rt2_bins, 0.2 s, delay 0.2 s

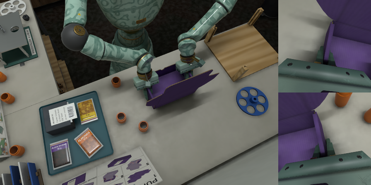R 541 -142 22, 48 -5 -87, -4 -100 3, 14. L 551 85 27, 51 -1 -86, -3 -100 -1, 9. Camera 851 -346 907, -36 18 -92, 42 91 1

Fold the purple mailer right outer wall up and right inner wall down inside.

0 128 128 126 128 128 128 222 128 128 128 128 128 128 239
